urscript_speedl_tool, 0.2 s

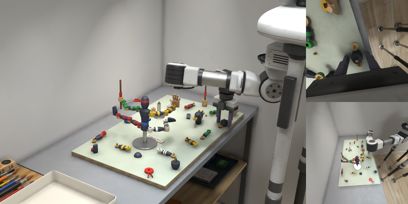R 348 826 1746, 0 100 0, 77 0 -64, 50. Base. Camera 866, 0 38 92, 100 -1 0

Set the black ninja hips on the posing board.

speedl(in_tool([0.000, 0.000, 0.000, 0.00, 0.00, 0.00]), a=5)
rq_move(233)
set_base([0.000, 0.000, 0.00])
